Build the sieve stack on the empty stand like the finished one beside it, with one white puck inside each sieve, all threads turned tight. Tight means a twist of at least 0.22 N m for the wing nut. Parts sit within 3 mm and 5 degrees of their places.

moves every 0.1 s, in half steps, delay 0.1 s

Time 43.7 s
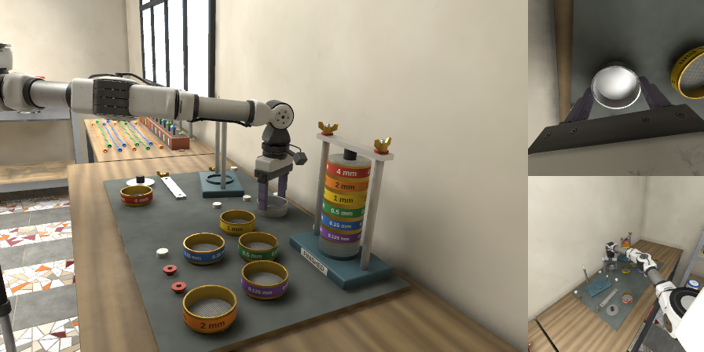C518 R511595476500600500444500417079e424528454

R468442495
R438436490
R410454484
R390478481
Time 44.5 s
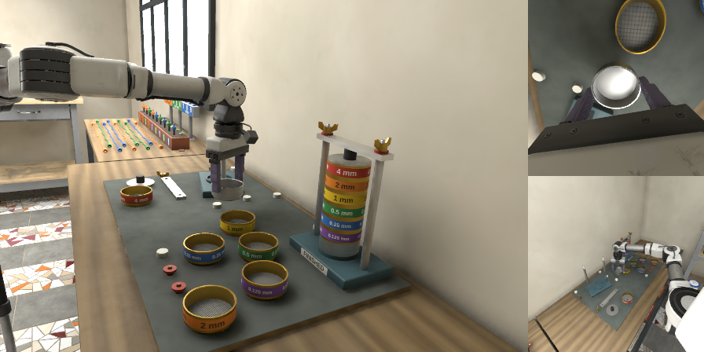C518 R479583471501600500444501417079e406515422

R389502517
R406502549
R438502584
R468502605499500502500
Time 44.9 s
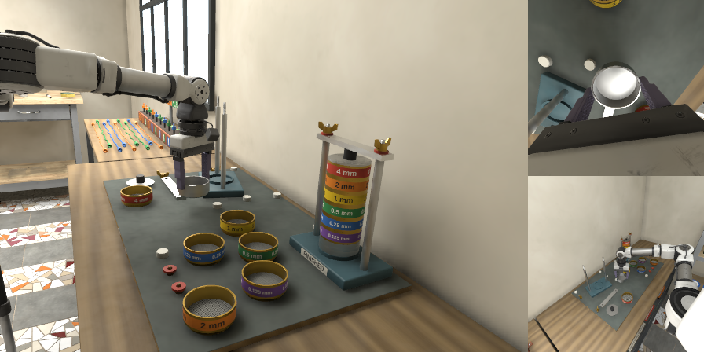C518 R459583477501600500443501418079e396511412

R489502617
R501502620
R513500617502500501500
R525500613
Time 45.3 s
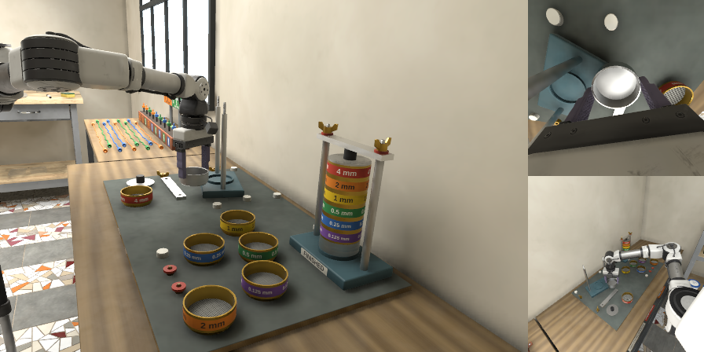C518 R457583498500600499443500418079e407510424

R547500598
R564500581
R563498550
R548498526
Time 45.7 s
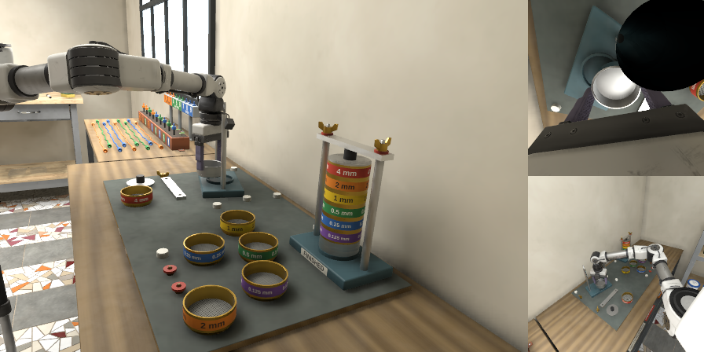C518 R466584518499600500443499418079e418513442

R527498508
hold
hold
hold
hold
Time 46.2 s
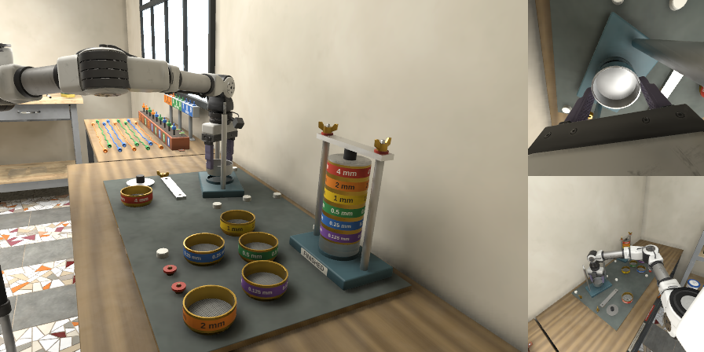C518 R472583522500600500444500417079e420514448

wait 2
R502510501
R502518501
R502522501
R501520503
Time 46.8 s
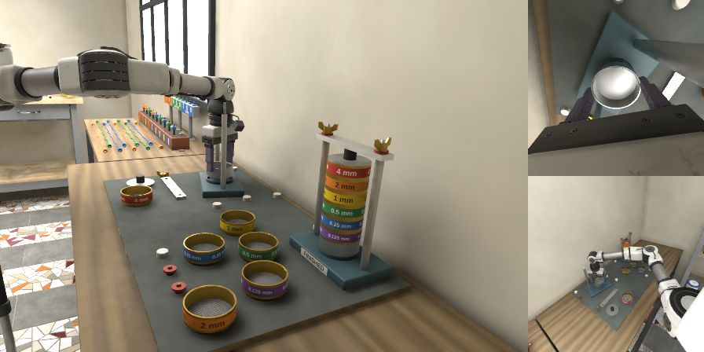C518 R472586521500600500444500417079e421515448

R501518503
R500514500
R501508498
hold
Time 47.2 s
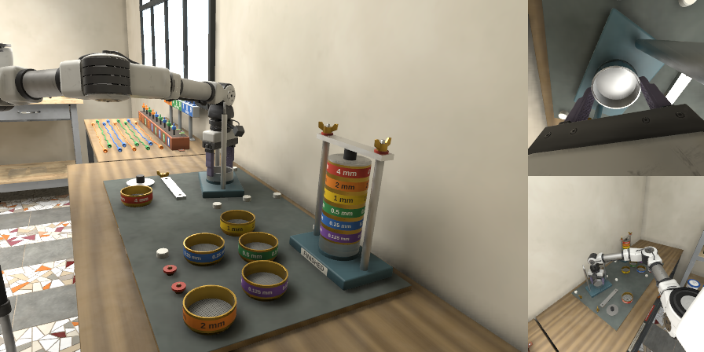C518 R473589522500600500444500417079e421517449

R500502500
hold
R500502500500500500513
hold
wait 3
